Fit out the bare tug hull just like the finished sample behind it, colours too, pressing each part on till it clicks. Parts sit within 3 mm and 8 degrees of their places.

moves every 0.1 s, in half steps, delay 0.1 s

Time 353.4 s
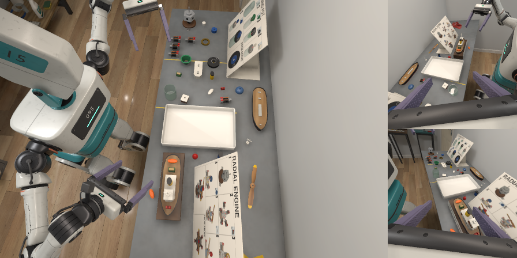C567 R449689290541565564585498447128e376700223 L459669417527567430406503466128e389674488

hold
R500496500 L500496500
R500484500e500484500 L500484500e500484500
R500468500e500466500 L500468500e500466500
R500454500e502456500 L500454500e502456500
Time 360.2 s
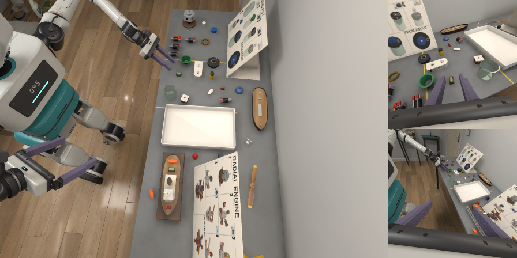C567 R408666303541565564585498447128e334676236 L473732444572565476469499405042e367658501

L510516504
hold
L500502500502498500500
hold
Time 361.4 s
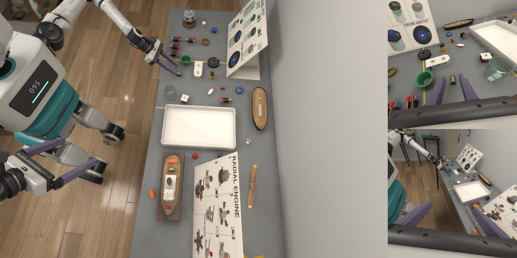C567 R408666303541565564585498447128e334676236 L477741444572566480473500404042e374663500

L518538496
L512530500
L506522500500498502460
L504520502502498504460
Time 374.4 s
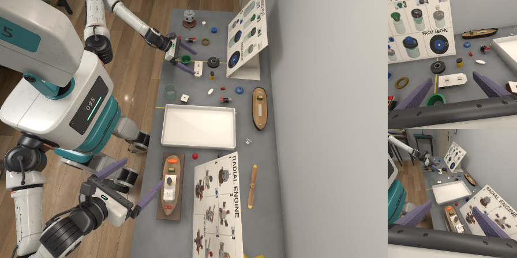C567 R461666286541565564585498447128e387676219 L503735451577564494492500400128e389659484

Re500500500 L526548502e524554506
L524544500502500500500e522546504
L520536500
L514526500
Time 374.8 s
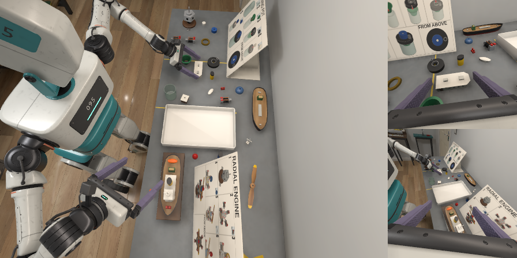C567 R461666286541565564585498447128e388676219 L508744451577564494492500400128e394669485

L506514498
hold
L500500500
L500500500500500500460
L500500500500500500460
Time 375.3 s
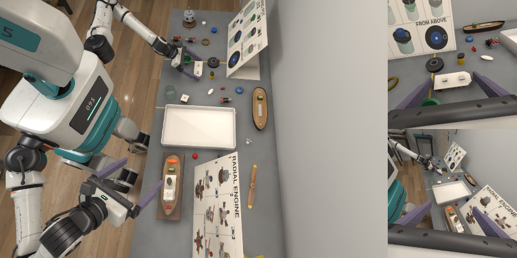C567 R461666286541565564585498447128e387676219 L509747451577564495493501400128e397672485

L500500500500500500460
hold
L500500500500500500460
L500500500500500500490
L500500500500500500490
L500500500500500500490
L500498500
L498482500
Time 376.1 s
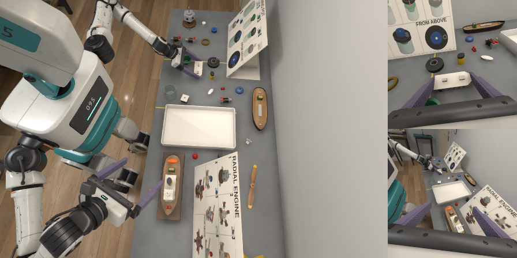C567 R461666286541565564585498447128e387676219 L509747451577564495492501400107e397672485

L496466500
L486458502
L480456502
L486472500
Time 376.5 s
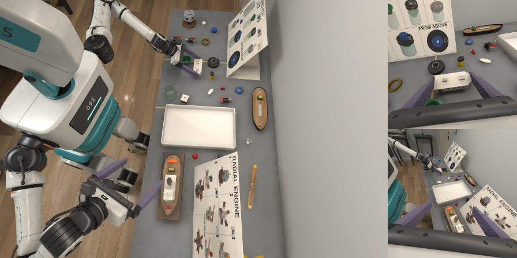C567 R461666286541565564585498447128e387676219 L508741451577564495492500400107e394668485

L496490500
hold
L502500500
L504498498
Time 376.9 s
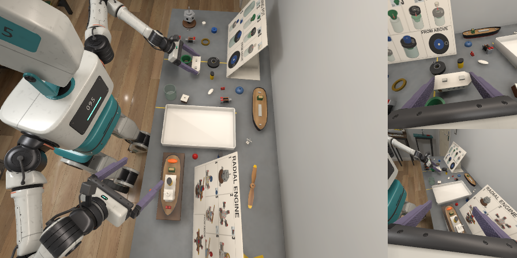C567 R461666286541565564585498447128e387676219 L506737451577564495492501400107e391666485

L518484486
L536470472
L552458458
L562450450
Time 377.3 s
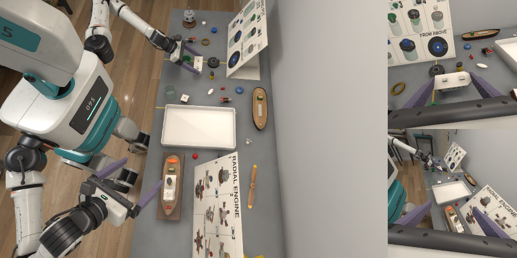C567 R461666286541565564585498447128e387676219 L510734448577564495492501400107e396666485

L568454443
L574460439
L580470437
L581478433
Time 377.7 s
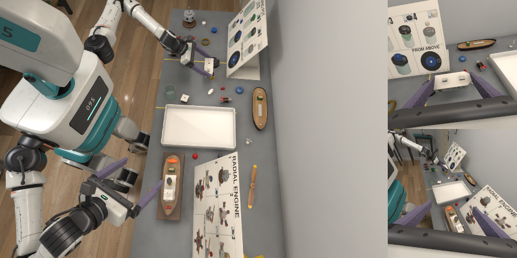C567 R461666286541565564585498447128e387676219 L525724436577564495493501400107e416666485

L581486431
L581492431
L579498431502500498500
L579504429
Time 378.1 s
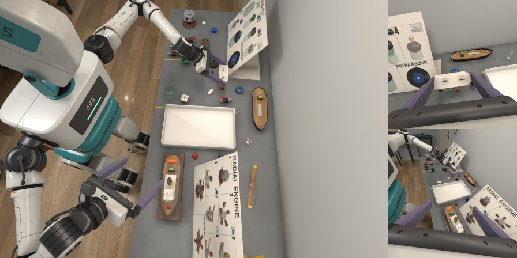C567 R461666286541565564585498447128e387676219 L543721420577564495493501400107e440666478

L581508431e588498441
L581510433500502498500e581496435
L581512433
L583514435
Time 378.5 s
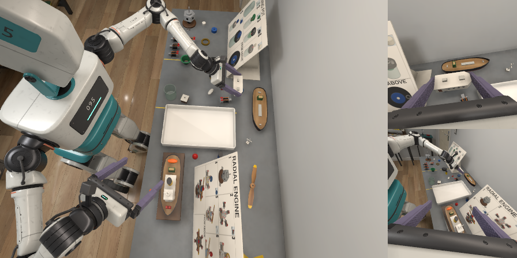C567 R461666286541565564585498447128e387676219 L560723405577564495492502400107e460665464

L582518437500502500500
L580522439
L576522445498502500500e549510412
L568524455
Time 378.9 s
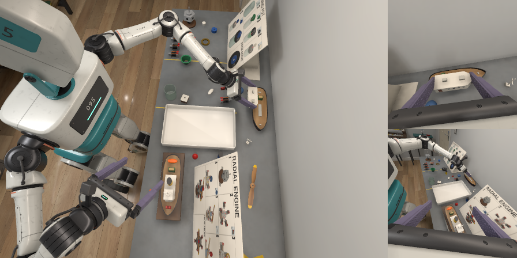C567 R461666286541565564585498447128e388676219 L578726390577564494491501400107e474668445

L550528468
L530538482
L514532494
L504522502
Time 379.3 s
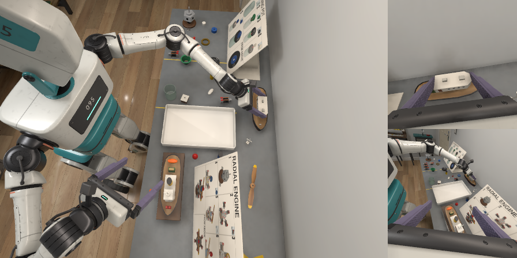C567 R461666286541565564585498447128e387676219 L589733382576564493491501400107e480671430

L500510502
hold
hold
hold
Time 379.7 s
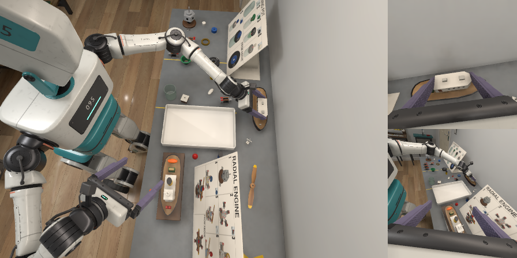C567 R461666286541565564585498447128e387676219 L590736382577564493491501400107e480673429

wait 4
L500508500500502500500
L500514500
L500516500
L500512500
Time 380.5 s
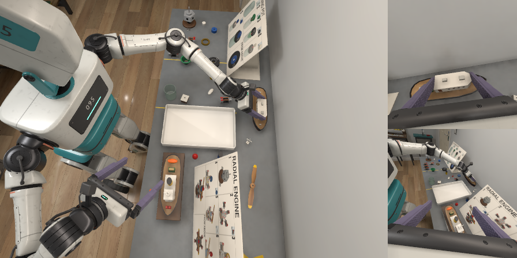C567 R461666286541565564585498447128e387676219 L590738382577564493490501401107e480674429

L500510500
L500510500
L498512500
L498514498
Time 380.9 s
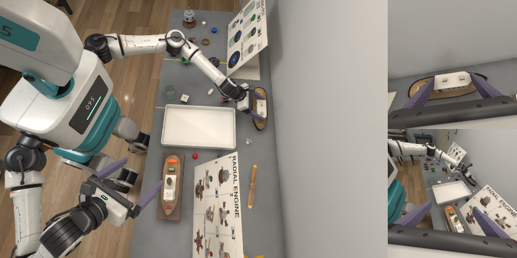C567 R461666286541565564585498447128e387676219 L590740382577564493490501401107e480675429

L498524498
L498536498
L498544500
L498550500
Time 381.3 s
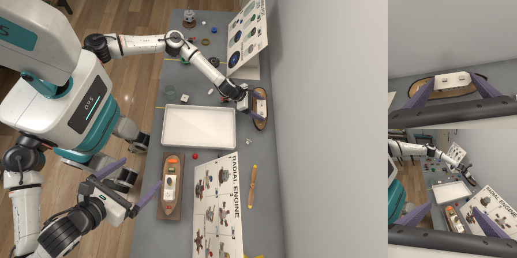C567 R460665286541565564585498447128e387676219 L590740382578562492490500400107e480676429

hold
L498548500
L498532500
L498516500
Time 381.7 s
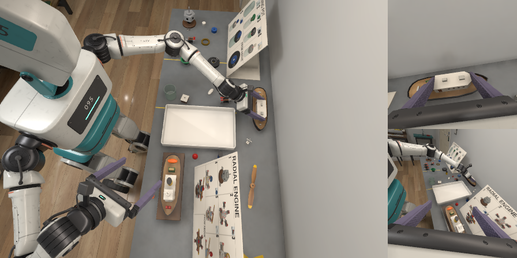C567 R460665286541565564585498447128e387676219 L590740382579561492490500400107e479677429

L498508498
L498504498
hold
hold
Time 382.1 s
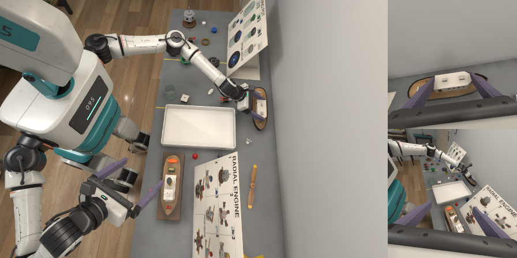C567 R461666286541565564585498447128e387676219 L590740382577564493490500400107e480676429

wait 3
L498492500500500500500
L498482500500500498500
L502478500500500496500
L500486500500500496500
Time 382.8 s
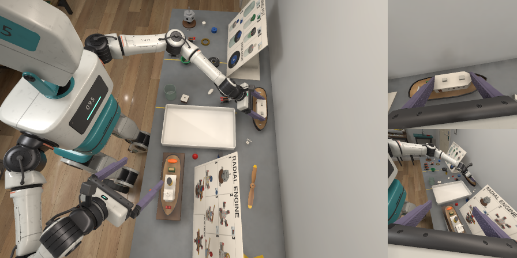C567 R461666286541565564585498447128e387676219 L590738382577563493490501401107e480675430

hold
hold
hold
hold
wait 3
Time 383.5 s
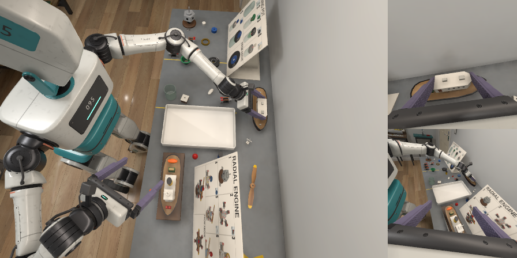C567 R461666286541565564585498447128e387676219 L590737382578562493490501401107e479675431

L500504498
L500510498e502498496
L500514498
L502512500
L502510500
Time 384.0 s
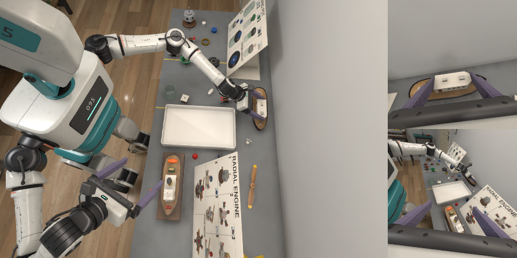C567 R461666286541565564585498447128e387676219 L590739381578562492490501401107e480675430

L500510500
L500510500
L498514500
L498528500500502500500
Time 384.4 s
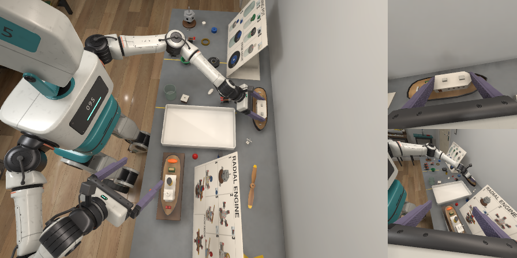C567 R461666286541565564585498447128e387676219 L590740381579561492490501401107e480676429

L498542500
L498550502
L498558502
L498560502
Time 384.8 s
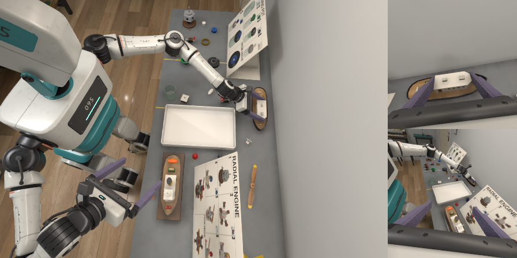C567 R460665286541565564585498447128e387676219 L590740381580559492489501401107e479677429

L496554502
L496522502
L494502502
L494494502
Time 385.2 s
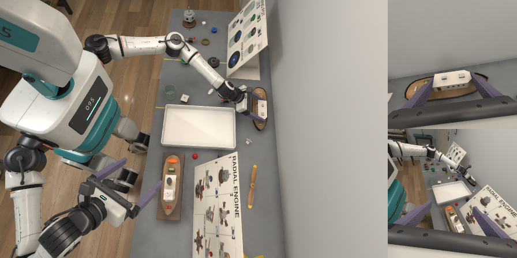C567 R461666286541565564585498447128e387676219 L591742381580560492489500401107e479678429

L496490500
L500490500
hold
hold
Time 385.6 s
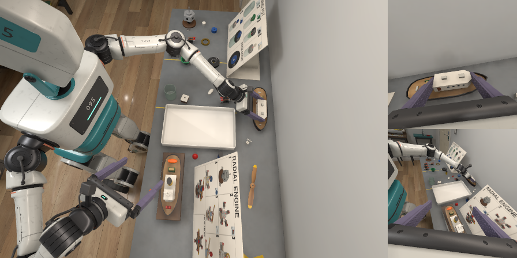C567 R461666286541565564585498447128e388676219 L590741381578561492489501401107e479677430

hold
hold
L500494500500498496500
L500488500498498490500
L500490502498500488500
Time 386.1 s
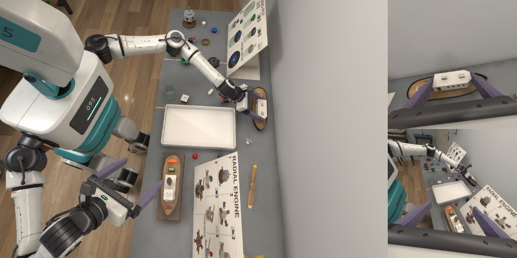C567 R461666286541565564585498447128e387676219 L590740381579561492490501401107e479677430

L500494502498500488500
L500496498498500490500
L500496498498500494500
hold
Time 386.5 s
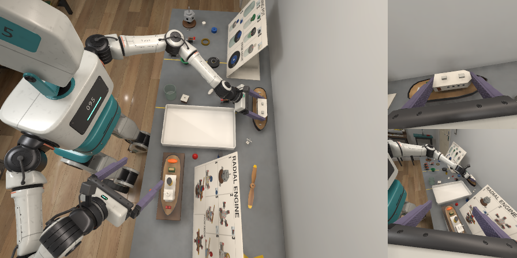C567 R461666286541565564585498447128e387676219 L590739381584553492490500401107e478679432

hold
hold
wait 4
L500504500502500498500
L500510500e498500498
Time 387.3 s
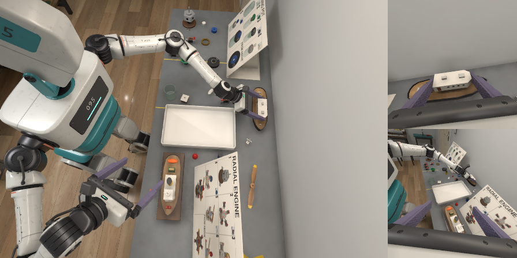C567 R461666286541565564585498447128e387676219 L590738381585553491490500401107e478679433

L500514500e500502496
L500512502e500504498
L498512502
L500510500
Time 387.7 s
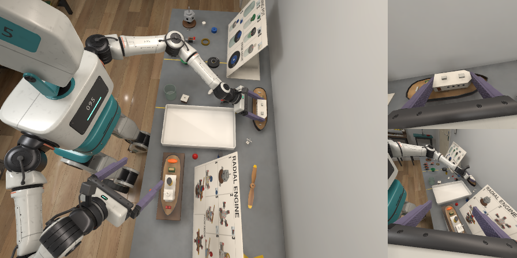C567 R461666286541565564585498447128e387676219 L590741381585552492490501401107e478680432

L500508500
L500508500
hold
L500500500500500500510
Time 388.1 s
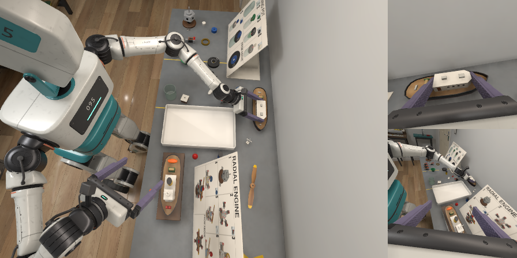C567 R461666286541565564585498447128e388676219 L590743381585552492490500401107e478681432

L500500500500500500507
hold
hold
hold
hold
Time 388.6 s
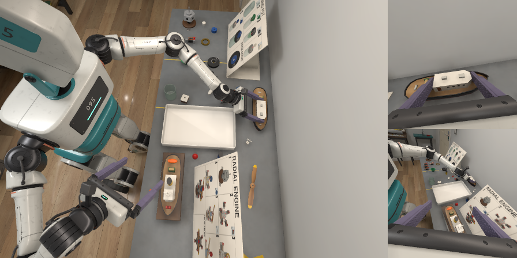C567 R461666286541565564585498447128e388676219 L590743381585552492490500401114e478681432

L500500500500500502500
L500494502502500514500
L500486500504500526500
L500488498502502520500
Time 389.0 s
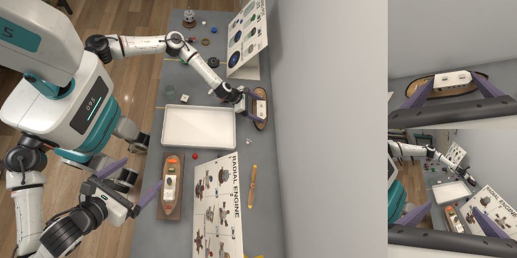C567 R461666286541565564585498447128e388676219 L590742382581558492490500401114e479679431

hold
hold
hold
L500500500500498500460
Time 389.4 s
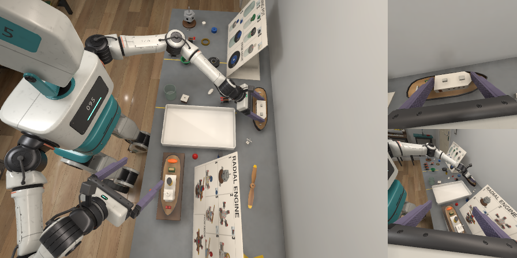C567 R461666286541565564585498447128e388676219 L590741381577563492489500401114e480675429

L500500500500498500460
L500500500500500500460
hold
L500500500500500500490
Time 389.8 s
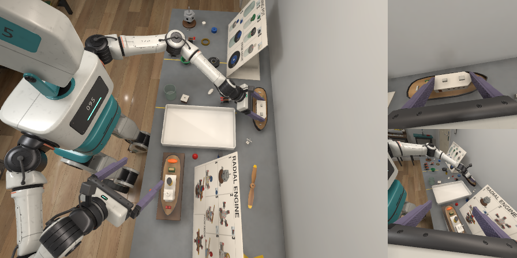C567 R461666286541565564585498447128e388676219 L590741381577563492490500401107e480675429

L500500500500500500490
L500508500500500500490
L500524500
L500536500
L498544500
L500546502
